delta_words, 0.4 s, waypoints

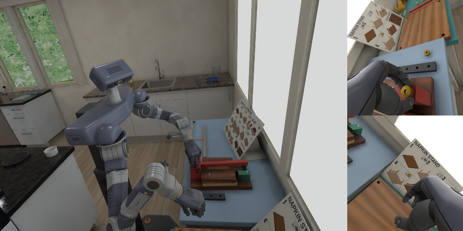R -7 644 493, 0 100 0, 100 0 4, 18, tips 15 24 125, 16 69 125, 7 44 74, -10 40 66, -22 39 59. L 9 749 888, -1 100 0, -39 0 92, 22, tips 15 -30 124, 24 -66 125, 6 -68 125, -10 -42 56, -22 -42 52. Base. Camera 887, -6 43 90, 99 13 0

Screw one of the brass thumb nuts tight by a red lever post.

R down 1 near 1 close 1t500499500i500500500m500500500r500500500l500500500 L right 1 up 1 near 1 ccw 30 close 17t501493499i499504499m500505499r500502507l501503506 B500500500
